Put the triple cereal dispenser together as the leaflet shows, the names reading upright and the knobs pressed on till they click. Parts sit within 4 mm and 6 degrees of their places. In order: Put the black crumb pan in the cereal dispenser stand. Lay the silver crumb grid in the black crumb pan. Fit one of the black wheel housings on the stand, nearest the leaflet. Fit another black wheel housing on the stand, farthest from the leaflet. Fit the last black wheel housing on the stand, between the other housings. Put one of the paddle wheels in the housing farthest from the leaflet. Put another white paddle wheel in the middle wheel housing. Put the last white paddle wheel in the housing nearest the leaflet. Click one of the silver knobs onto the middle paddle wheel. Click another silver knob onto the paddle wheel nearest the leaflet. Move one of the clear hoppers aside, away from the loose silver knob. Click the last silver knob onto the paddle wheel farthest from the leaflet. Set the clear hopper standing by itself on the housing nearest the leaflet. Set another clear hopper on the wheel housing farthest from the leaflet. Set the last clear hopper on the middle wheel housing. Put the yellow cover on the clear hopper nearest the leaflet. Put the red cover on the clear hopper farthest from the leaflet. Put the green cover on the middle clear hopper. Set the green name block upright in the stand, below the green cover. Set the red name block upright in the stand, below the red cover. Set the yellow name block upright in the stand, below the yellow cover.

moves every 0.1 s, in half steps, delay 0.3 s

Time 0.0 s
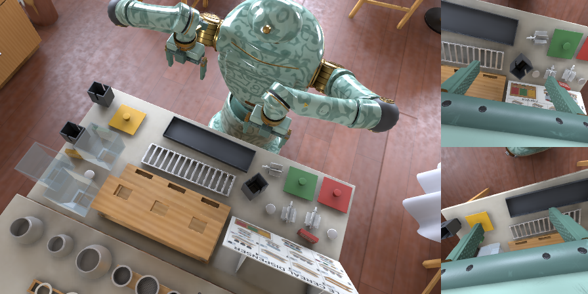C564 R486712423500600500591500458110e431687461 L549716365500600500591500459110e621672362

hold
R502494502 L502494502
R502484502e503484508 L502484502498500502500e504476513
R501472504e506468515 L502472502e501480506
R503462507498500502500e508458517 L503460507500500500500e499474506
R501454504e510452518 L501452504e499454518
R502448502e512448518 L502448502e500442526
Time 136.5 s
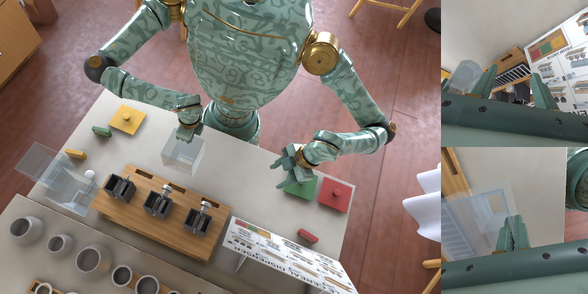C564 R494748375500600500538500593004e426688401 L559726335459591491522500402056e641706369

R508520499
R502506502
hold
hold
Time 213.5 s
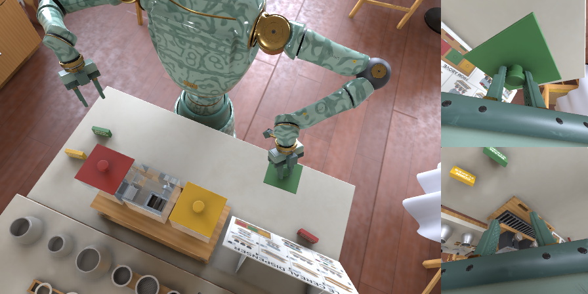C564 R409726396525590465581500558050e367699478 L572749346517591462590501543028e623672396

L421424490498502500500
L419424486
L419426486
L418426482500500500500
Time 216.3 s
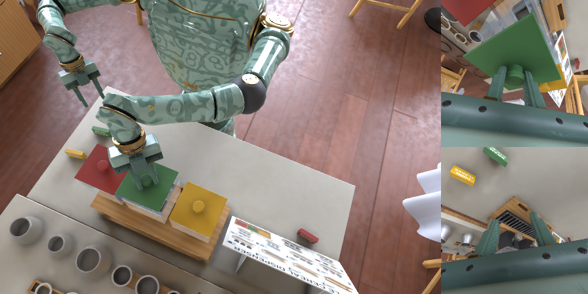C564 R409726396525590465581500558050e367700478 L468688314517591461592500539028e526650358

hold
hold
L500514502498502500500
L502528502498502502500
L502528500
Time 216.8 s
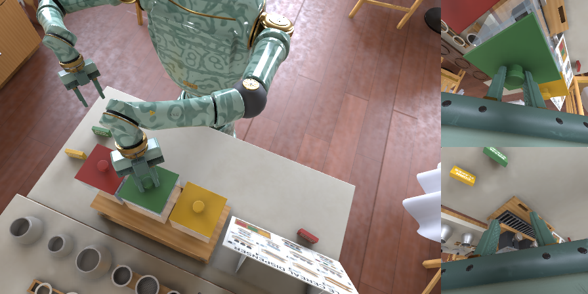C564 R409726396525590465581500558050e367700478 L468692314516591461592500539028e527652357

L502520500
L500518502
L500516502
hold
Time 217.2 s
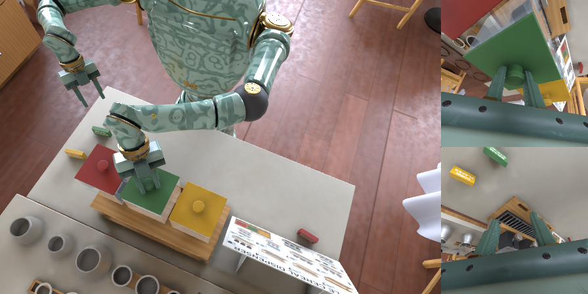C564 R409726396525590465581500558050e367700478 L468697314515591460592501538028e529655356

L502504500
hold
hold
L502506500500500500522
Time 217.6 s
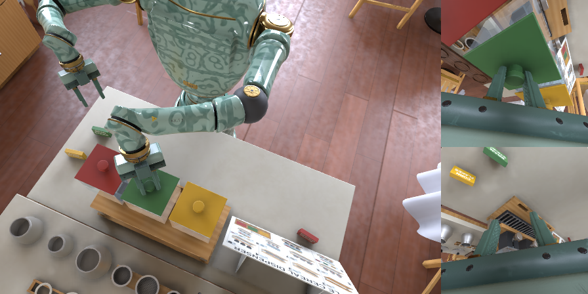C564 R409726396525590465581500558050e367700478 L468699314516590460592501538028e529656355

hold
hold
hold
hold
hold
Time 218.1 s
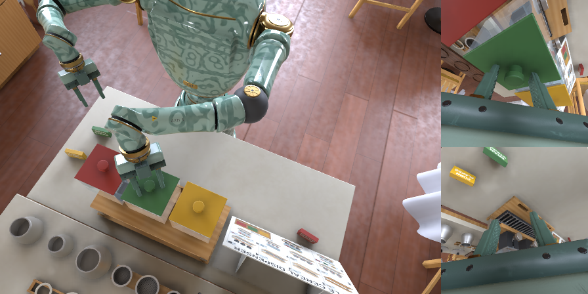C564 R409726396525590465581500558050e367700478 L468699314516590460592501538051e529656355

R496524499502506500537 L497482508
R490554499504516501500 L493456517
R482580501506536501500 L497434520500504500500
R475598502510554503500 L508434515502508500500
R474610500510564503500e528554514 L541464512508520499500
R474614498506566503500e536562513 L575502513510532498500
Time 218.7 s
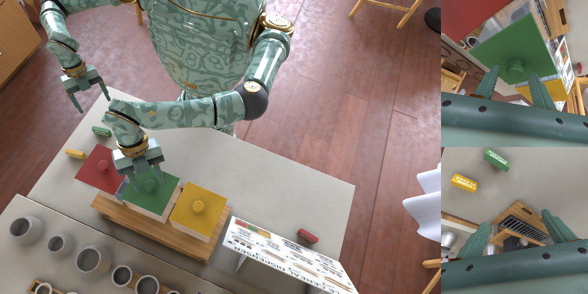C564 R408734396522591465586499551087e368702480 L467694316515591460593501538050e528653356

R476610498504564503500e539560512 L597528514512546498500
R478602501501558504500e539558508 L605540517514556498500
R486580502499538504500e533544507 L604546519514560500500
R492554503500520502500 L604550521512562500500
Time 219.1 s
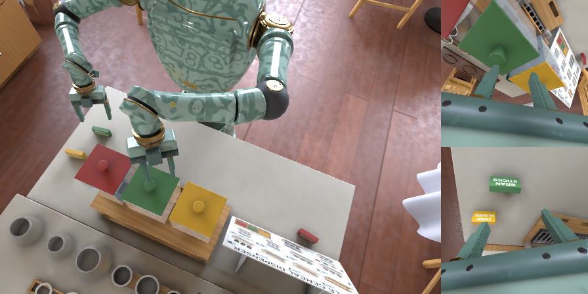C564 R402759396504594466600498506087e374712483 L478688320509592462598499519050e540649354

R496528501 L604550519510562499500e626580521
L606550520508562501500e622576536
L604550519506564503500e625562555
L606550520503564505500
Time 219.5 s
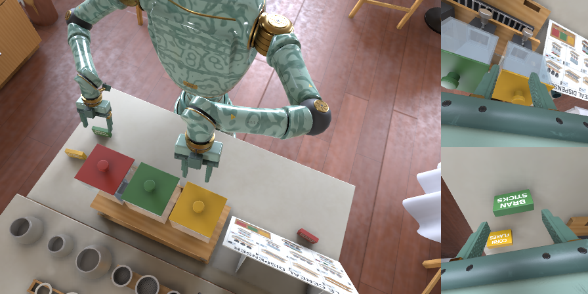C564 R399775396494594467598499481087e381722484 L500698324493595470596499473050e570663352

L606550520499562506500
L604548521497562508500
L602546521495562509500
L602546521493560509500
